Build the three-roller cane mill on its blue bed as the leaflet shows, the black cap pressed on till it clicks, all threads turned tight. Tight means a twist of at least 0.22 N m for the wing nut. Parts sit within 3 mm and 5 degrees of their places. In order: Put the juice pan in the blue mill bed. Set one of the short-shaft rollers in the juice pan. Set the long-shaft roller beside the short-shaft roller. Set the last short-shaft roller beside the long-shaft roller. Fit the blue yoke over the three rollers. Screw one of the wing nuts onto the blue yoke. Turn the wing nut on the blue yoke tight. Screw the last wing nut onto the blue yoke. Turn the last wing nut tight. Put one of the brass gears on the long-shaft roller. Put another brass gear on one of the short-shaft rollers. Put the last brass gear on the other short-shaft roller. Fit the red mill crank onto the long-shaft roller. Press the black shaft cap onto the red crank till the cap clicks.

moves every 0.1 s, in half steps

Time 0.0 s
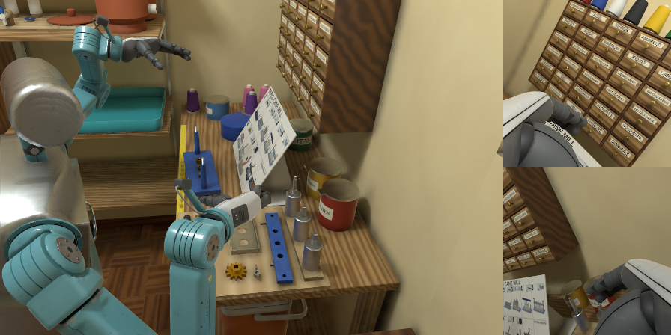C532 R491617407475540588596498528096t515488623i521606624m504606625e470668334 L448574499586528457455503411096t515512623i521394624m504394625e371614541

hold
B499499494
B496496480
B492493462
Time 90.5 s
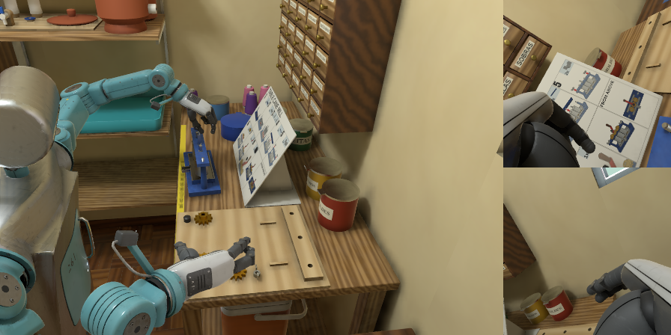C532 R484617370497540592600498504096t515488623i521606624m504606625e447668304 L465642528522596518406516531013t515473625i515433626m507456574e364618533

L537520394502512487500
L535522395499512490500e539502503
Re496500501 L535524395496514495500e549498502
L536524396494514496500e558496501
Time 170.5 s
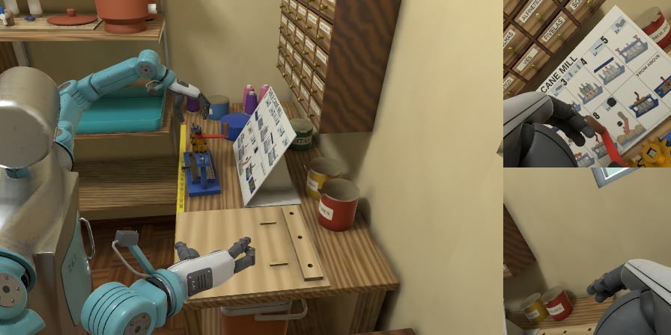C532 R484617370497540592600498504096t515488623i521606624m504606625e447668304 L451633538512599511403514479060t515491625i524416626m506415625e357617532

L467476465524500479500
L472482469521500482500
L479488476516500486500
L487494488
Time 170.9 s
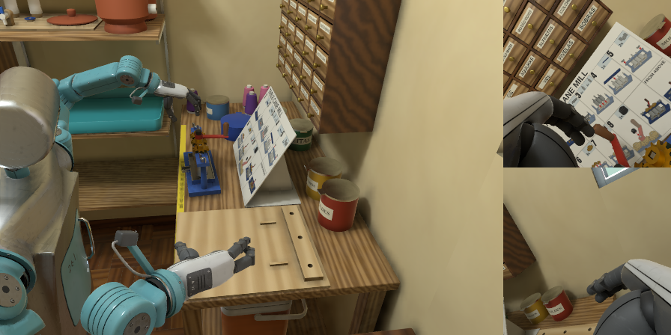C532 R484617370497540592600498504096t515488623i521606624m504606625e447668304 L446629533523594525406528482062t515492625i524415626m506415625e346615528

L494498496501502497500
L500500500
L500500500500500500500
hold
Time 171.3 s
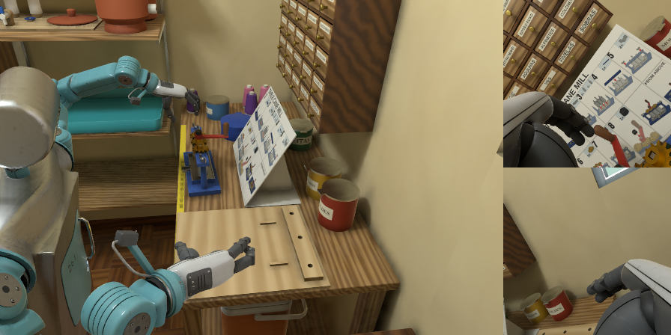C532 R484617370497540592600498504096t515488623i521606624m504606625e447668304 L446629533524594525406528483062t515492625i524415626m506415625e344615527

hold
hold
hold
hold
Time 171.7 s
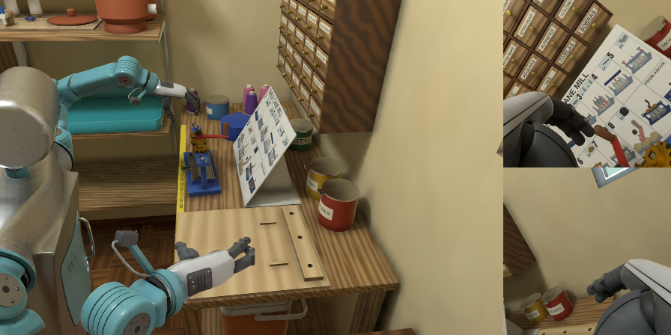C532 R484617370497540592600498504096t515488623i521606624m504606625e447668304 L446629533523594525406528483062t515492625i524415626m506415625e344615527

hold
hold
hold
hold
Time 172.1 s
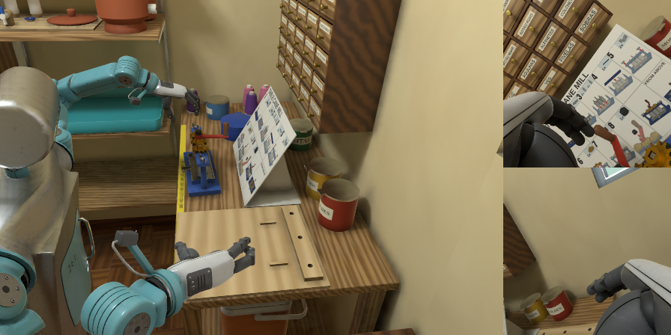C532 R484617370497540592600498504096t515488623i521606624m504606625e447668304 L446629533523594525406528483062t515492625i524415626m506415625e344615527

done
